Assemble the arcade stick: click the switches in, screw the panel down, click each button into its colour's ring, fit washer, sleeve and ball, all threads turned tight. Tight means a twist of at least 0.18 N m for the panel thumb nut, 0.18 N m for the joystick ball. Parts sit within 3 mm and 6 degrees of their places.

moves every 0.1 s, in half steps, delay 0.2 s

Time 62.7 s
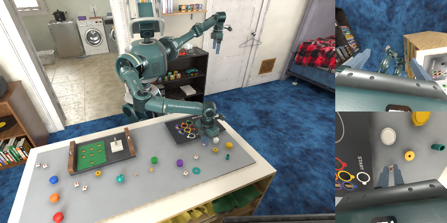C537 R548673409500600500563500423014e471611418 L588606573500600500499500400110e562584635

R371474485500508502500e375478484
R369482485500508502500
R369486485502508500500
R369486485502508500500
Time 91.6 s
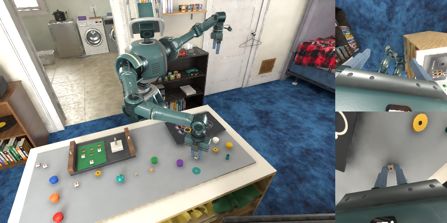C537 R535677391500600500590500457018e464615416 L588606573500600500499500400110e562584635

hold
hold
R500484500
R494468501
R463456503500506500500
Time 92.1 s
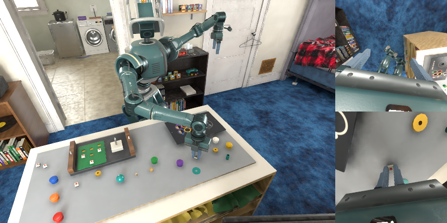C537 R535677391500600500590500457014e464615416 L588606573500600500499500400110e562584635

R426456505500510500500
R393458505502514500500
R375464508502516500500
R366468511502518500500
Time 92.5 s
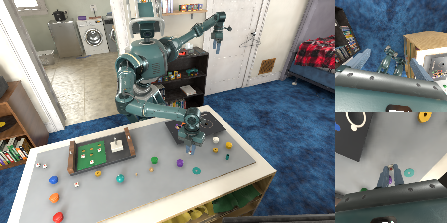C537 R524668391500600499588499453014e455611414 L588606573500600500499500400110e562584635

R364470510502518500500
R362472510502520502500
R362474510502522502500
R364472508502522500500
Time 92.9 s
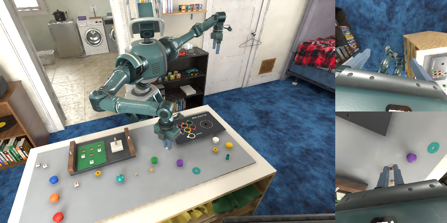C537 R497661393501600500581499442014e427608414 L588606573500600499499499400110e562584635

R364472508500522500500
R362472508500522502500
R364472508502522502500e403488576
R364472508502522500500e412494584
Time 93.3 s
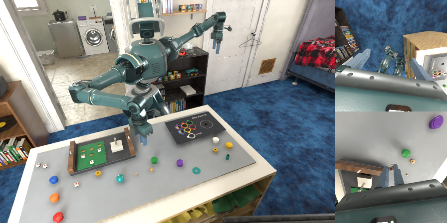C537 R468655395501600499571499429014e402603425 L588606573500600500499500400110e562584635

R364476508500522500500e424494586
R364490508500522502500e431490591
R369510507500522502500e444492587
R371532505500520500500e455502581
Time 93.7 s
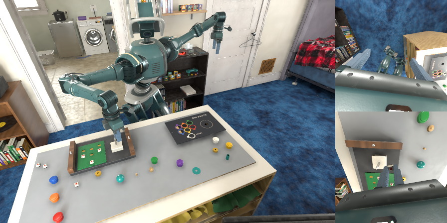C537 R439650397501600500558499419014e383601443 L588606573500600500498500400110e562584635

R373548506500520500500e464504575
R379554507500518500500e472502568
R389550507500516502500e480506553
R408542506500516502500
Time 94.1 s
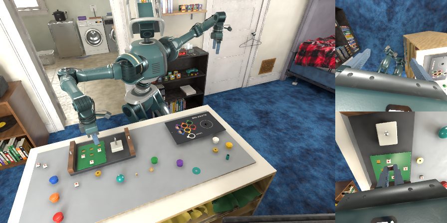C537 R412658398501600500546500411014e373600460 L588606573500600500499500400110e562584635

R428538503500514502500
R459532503
R484526501
R496516499
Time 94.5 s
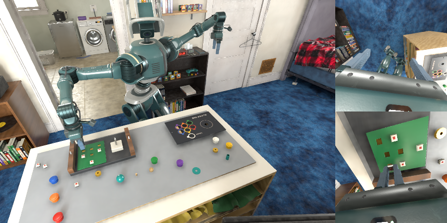C537 R394667399500600500536500407014e369601470 L588606573500600500498500400110e562584635

R500506500
hold
hold
hold
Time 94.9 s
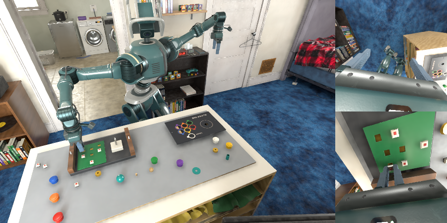C537 R393670399500600500536500407014e369602470 L588606573500600500499500400110e562584635

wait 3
R500502502
R500506502
R500510502
R500510500
R500510500
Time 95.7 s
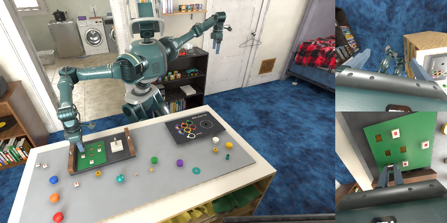C537 R394670400500600500536500407014e369602470 L588606573500600500499500400110e562584635

R500510500
R500512500
R500512500e498514500
R500516500e500512500
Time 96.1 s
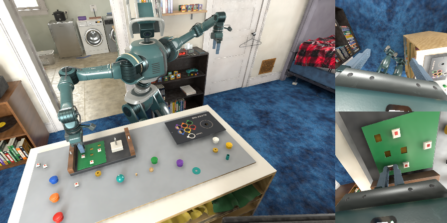C537 R394672400500600500536500407014e369602470 L588606573500600499499499400110e562584635

R500520500
R500524500
R500528500
R500532500
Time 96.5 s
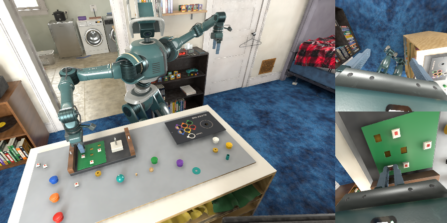C537 R394672400500600499536500407014e369603470 L588606573500600499498499400110e562584635

R498504498
R500502498
hold
R500500498498500500500
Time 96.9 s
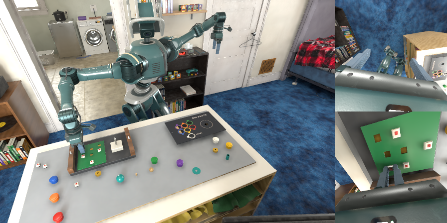C537 R394673400500600500536500407014e369603470 L588606573500600499499499400110e562584635

hold
hold
R500500500500500500510
R500500500500500500508
hold
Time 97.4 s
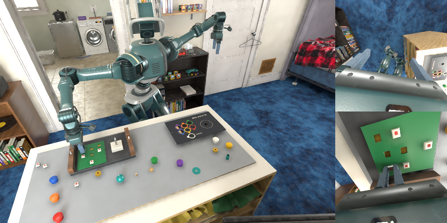C537 R394673400500600500536500407014e369603470 L588606573500600499499499400110e562584635

hold
R500498500
R500486500
R498468500500500500505
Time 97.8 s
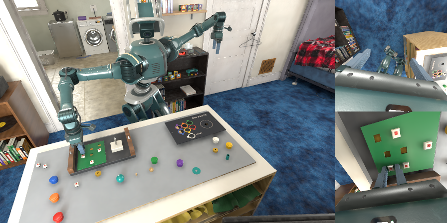C537 R394673400500600500536500407022e369603470 L588606573500600500499500400110e562584635

R483444495
R458430484e499486506
R420442471e501496496
R391466460
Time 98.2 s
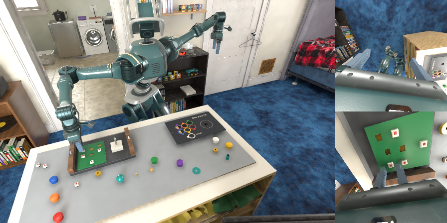C537 R393668400500600500536500407027e369601471 L588606573500600500499500400110e562584635

R376502455
R376532455
R382546457498500502500e518528446
R391546460e523530439
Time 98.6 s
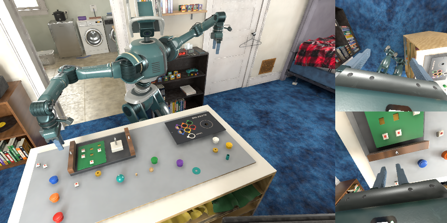C537 R372659392501600501536500407027e370600467 L588606573500600500498500400110e562583635

R408540467e530530436
R429534475499500504500
R458530484
R481526493
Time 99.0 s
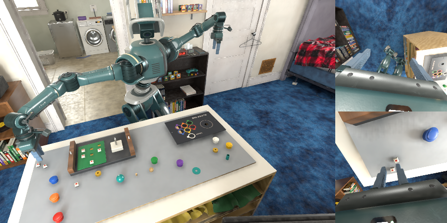C537 R352667385501600500536500407027e375606455 L588606573500600499499499400110e562584635

R494516497
hold
hold
hold
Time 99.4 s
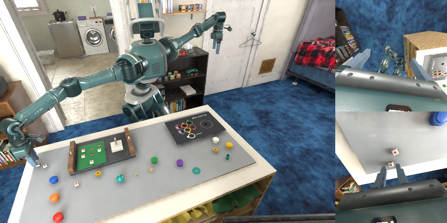C537 R344673383500600500536500407027e378609449 L588606573500600499499499400110e562584635

hold
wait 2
R502512502
R504524503
R504526503
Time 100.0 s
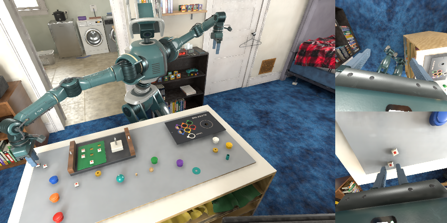C537 R345673382500600500536500407027e378609449 L588606573500600500499500400110e562584635

R502520500
R500512500
hold
hold
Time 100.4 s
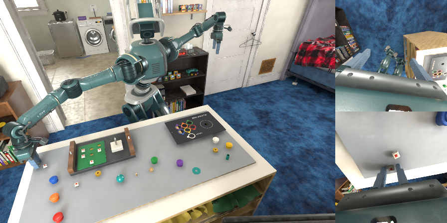C537 R345678383500600500536500407027e378611450 L588606573500600500499500400110e562584635

hold
R500500500500498500473
hold
R500500500500500500500
hold
